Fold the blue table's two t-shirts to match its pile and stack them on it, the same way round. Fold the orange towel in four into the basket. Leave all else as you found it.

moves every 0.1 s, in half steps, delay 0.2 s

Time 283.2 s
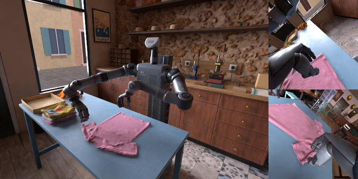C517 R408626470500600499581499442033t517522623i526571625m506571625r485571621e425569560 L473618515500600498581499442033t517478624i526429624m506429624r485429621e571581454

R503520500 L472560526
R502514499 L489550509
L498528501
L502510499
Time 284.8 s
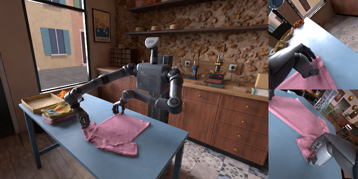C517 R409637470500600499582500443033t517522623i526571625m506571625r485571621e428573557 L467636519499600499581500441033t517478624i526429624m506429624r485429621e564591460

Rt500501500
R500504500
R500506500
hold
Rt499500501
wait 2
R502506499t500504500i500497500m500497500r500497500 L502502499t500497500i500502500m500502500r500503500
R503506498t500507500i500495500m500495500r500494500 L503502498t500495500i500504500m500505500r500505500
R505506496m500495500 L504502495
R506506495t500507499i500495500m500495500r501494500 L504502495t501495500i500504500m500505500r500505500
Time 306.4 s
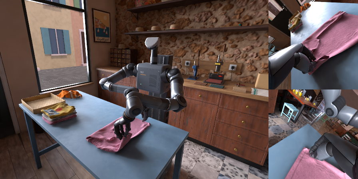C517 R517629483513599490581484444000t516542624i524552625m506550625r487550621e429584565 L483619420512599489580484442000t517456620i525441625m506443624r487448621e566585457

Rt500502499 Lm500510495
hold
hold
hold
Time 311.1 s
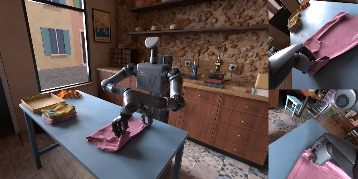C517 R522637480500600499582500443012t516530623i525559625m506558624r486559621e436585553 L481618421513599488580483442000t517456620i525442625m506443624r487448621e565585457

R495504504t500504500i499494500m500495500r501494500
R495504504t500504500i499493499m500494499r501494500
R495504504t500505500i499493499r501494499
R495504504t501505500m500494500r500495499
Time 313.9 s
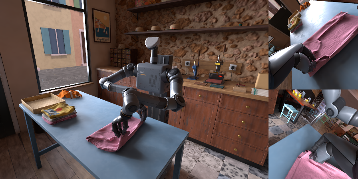C517 R515630484514598489581482444000t516535624i524551625m506551626r487548621e428584568 L481618422514598488580482442000t517456620i525442625m506443624r487448621e564585457

R489502506493500491500 L452498532495500491500
R489502509493500491500 L450500536493500491500
R489504509493500491500 L450506536491500489500
R491504507493500488500 L451516535493500491500
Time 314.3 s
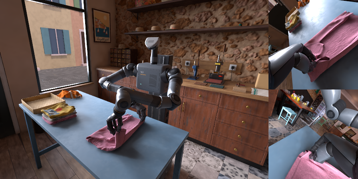C517 R513630485522596484579473445000t516535624i524551625m506551626r487548621e427584573 L470618429521596483578473443000t517456620i525442625m506443624r487448621e556583458

R489506506493498488500 L455524533493500491500
R489508509493498491500 L459532529493500491500
R489510509493500491500 L462536527493500491500
R491508507494500492500 L473534521493500491500
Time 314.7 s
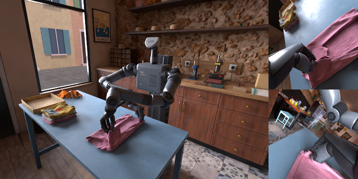C517 R512631487529593479577464447000t516535624i524551625m506551626r487548621e425584578 L461622435527594479576465445000t517456620i525442625m506443624r487448621e546581462

R492508503496500495500 L483526513494500495500
R497504502 L492516506
hold
L500500500500500500500
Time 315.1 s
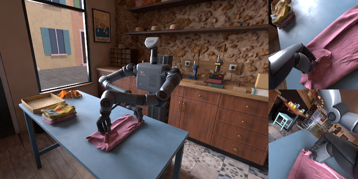C517 R510633488533591476576459449000t516535624i524551625m506551626r487548621e425583581 L457628438532591475574460447000t517456620i525442625m506443624r487448621e541582465

L500498500
R500500500499500498500
L498500501
L489500509
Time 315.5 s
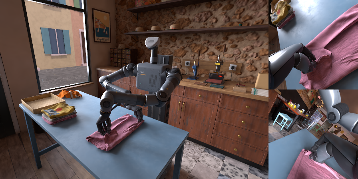C517 R510633488533591476575459449000t516536624i524551625m506551626r487548621e425583581 L457628438532591475574460447000t517456620i525442625m506443624r487448621e541582465

L479500516
L484500512
hold
hold
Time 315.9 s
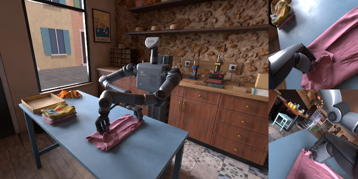C517 R510633488533591476575459449000t516536624i524551625m506551626r487548621e425583581 L454628440532591475574459447000t517456620i525442625m506443624r487448621e538581467

hold
hold
hold
R498500501501500502500t505533485i498480491m500489494r500502501 L498500501501500502500t503479490i499517493m500508497r500499500
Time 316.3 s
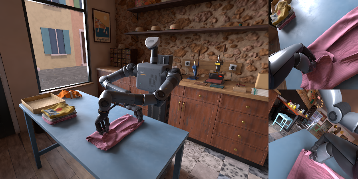C517 R510633488533591476575459449000t516536624i524551625m506551626r487548621e425583581 L454628440532591475574460447000t517456620i525442625m506443624r487448621e538581467

R498500501504500505500t502516493i500496497m500502497r499509501 L497500502502500503500t501496498i500505497m500499499r499491500
R497500502505500506500t501494499i501514500m500515498r498518501 L497500502505500506500t500515502i501492499m500489500r499487500
R495498504506500508500t500486500i502520499m500518499r498520500 L495500504506500508500t500522503i501487500m500487500r498483500
R495498504507500509500t501482501i502520499m500518500 L495500504506500508500t500525503i501486501m500486501
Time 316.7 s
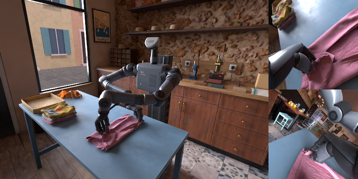C517 R510633488531593478576462448002t516537623i524554625m506556625r487556621e425583581 L453628441529593477575463446001t517458621i525440624m506440624r486441621e538581467

R495500504506500508500t500489501i501511500m500509500r499508499 L495500504507500509500t500513502i501493501m500493501r499493500
R495500504505500509500i500503500m500503500 L495502504507500509500t500504500m500498500
R495500504506500511500 L495502504506500508500
R495498504507500509500t500501500i500499500 L495500504505500509500
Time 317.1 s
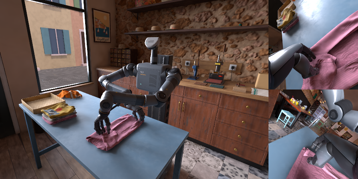C517 R508633489524595482579470446035t517521624i526573625m506572625r485571621e424582580 L452629442523596482577471444035t517479624i526428625m506428625r485429621e540583466

R495500504506500508500 L495500504506500511500
R497500502505500506500 L497500502506500508500
R496500505504500505500 L497502502504500505500
R490500510504500505500 L489500509504500505500
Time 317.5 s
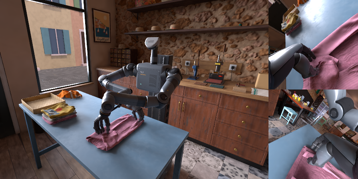C517 R507633490518598487580478445033t517522624i526572624m506572625r485572621e424580578 L451629443516598486579479443034t517478623i526428625m506428625r485429621e542585466

R481500515505500506500 L481498515505500506500
R477500516505500506500 L478498517506500508500
R478500514502500506500 L476500518506500508500
R478500514502500506500 L476500518505500506500
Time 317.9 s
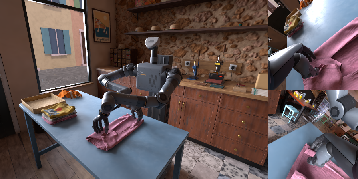C517 R503633493513599490581483444033t517522624i526572624m506572625r485572621e423578580 L447629446511599490580485442034t517479623i526428625m506428625r485429621e540585467

R479500516504500505500 L477498516505500506500
R477500516505500506500 L478498517506500508500
R478496514505500506500 L479496516505500509500
R484480512 L491484507503500508500
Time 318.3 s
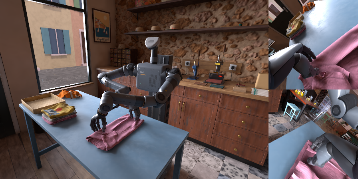C517 R498633496510599492582488444033t517522624i526572624m506572625r485572621e421574583 L442629449507600494581491441034t517479623i526428625m506428625r485429621e538585469

R490464510502500503500 L500468500504500505500
R491456507502500503500 L506460498504500505500
R491456507502500503500 L508460497504500505500
R491456507 L506462495504500505500
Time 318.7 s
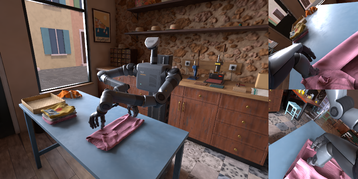C517 R495627498507600494582491443033t517522624i526572624m506572625r485572621e420569585 L441623450502600496581496441034t517479623i526428625m506428625r485429621e539585469

R491458507501500502500 L503464498504500505500
R494474505 L502476499
hold
hold
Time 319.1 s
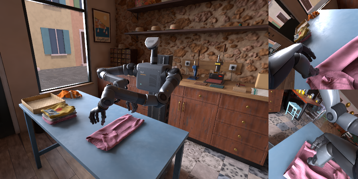C517 R493618500506600495582492443033t517522624i526572624m506572625r485572621e419564587 L442616450499600499581500441034t517479623i526428625m506428625r485429621e540584467

L500500500
R500500500 L503500500
R490500503501504502500 L514500495499500498500e513498490
R478498507501510502500 L527500489496500495500
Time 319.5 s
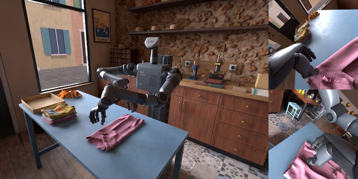C517 R493618500506600495582492443033t517522624i526572624m506572625r485572621e419563587 L442616449499600499581500441034t517479623i526428625m506428625r485429621e540584467

R463498511501516502500 L542500483494500492500
R453498514504520502500 L553502477491500489500
R453498514504522502500 L554504476491500489500
R459498512501520502500e508524547 L553504477493500488500
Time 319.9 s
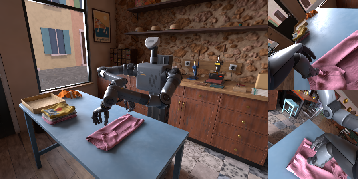C517 R485618502504600496575494434033t517522624i526572624m506572625r485572621e418560594 L450616446505600494581493441034t517479623i526428625m506428625r485429621e547585464

R456498512501520502500e520580552 L552508475493500488500
R448498515502522503500e529594556 L552514475492500486500
R444498516502522503500e529572551 L547524479492500486500
R447498516502522503500e526546540 L536534485490500487500
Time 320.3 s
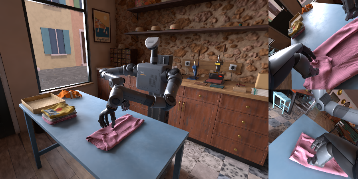C517 R475617505502600497564496423033t517522624i526572625m506572625r485572621e422572605 L462618440514598488580482442034t517479623i526428625m506428625r485429621e554586461

R454500513504520502500e517522532 L518538494494500492500
R465500510502516503500e509504521 L497532502498500497500
R470500503501514502500e504498515 L483522511
R469502496501514502500 L479508516
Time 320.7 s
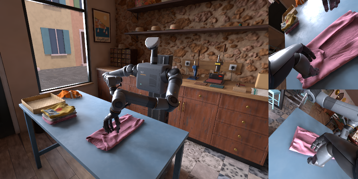C517 R465617508500600499552499415033t517522624i526572624m506572625r485572621e426578613 L467625438520597484578475443034t517479623i526428625m506428625r485429621e556588461

R459506489500516500500 L475500520
R446510486500522500500 L467500523
R438510485500528500500 L462500527
R432510484500530500500 L461502528
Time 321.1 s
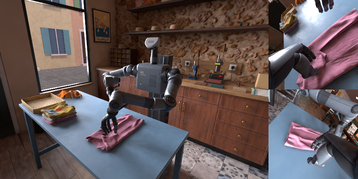C517 R454619505500600499537499407033t517522624i526572624m506572625r485572621e427578615 L460627443520597484578474443034t517479623i526428625m506428625r485429621e551588463

R432510484500528500500 L460500531
R435510485500528500500 L462500529
R443510486498524501500 L467500523
R457508487498520501500 L473500518
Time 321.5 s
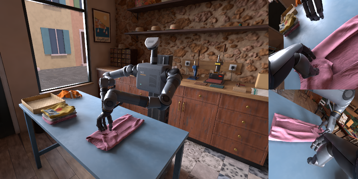C517 R441621502500600500519500402033t517522624i526572624m506572625r485572621e427578615 L452627449520597484578474443034t517479623i526428625m506428625r485429621e544586466

R461508482500518500500 L481488508502494506500
R453508468500520500500 L485470497507486515500
R461506469500516500500 L489472493507486515500
R483502485 L496486495503492508500
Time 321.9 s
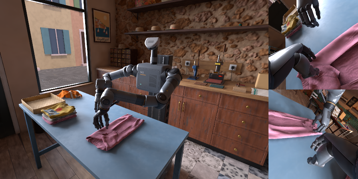C517 R431623498500600499504499400033t517522624i526572624m506572625r485572621e427581612 L447624451516598487582480447034t517479623i526428625m506428625r485429621e542586467

L500496500
hold
hold
hold
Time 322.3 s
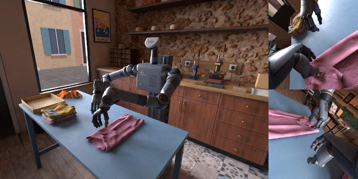C517 R429623496500600499501499400033t517522624i526572625m506572625r485572621e427582610 L447622450513599489585483450034t517479623i526428625m506428625r485429621e543586466

hold
R500490500e500490500 L500490500e500486500
R500474500e500474500 L500474500e500470500
R501460502e500460500 L500458500e500458500
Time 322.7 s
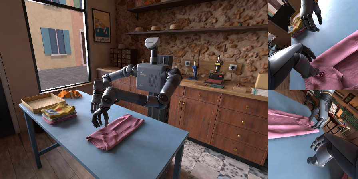C517 R429622496500600499501499400033t517522624i526572625m506572625r485572621e427581610 L447621450513599489585483449034t517479623i526428625m506428625r485429621e543585466

R503450500e500454500 L501450502e499454498
R500446500e497452500 L501446502e500452497
R500450500e499456498 L502450499e499456498
R500458500e500460500 L502458499e500458500
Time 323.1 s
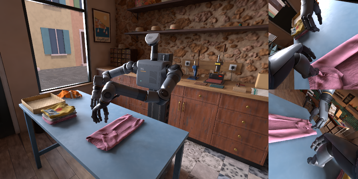C517 R429611496500600499501499400033t517522624i526572624m506572625r485572621e426571610 L447609450513599489585483449034t517479623i526428625m506428625r485429621e543576466

R500460500e500458500 L500460500e500458500
R500460500e500458500 L500462500e498458501
R500468500e503462500 L500470500e500462503
R500486500e502478499 L500484500
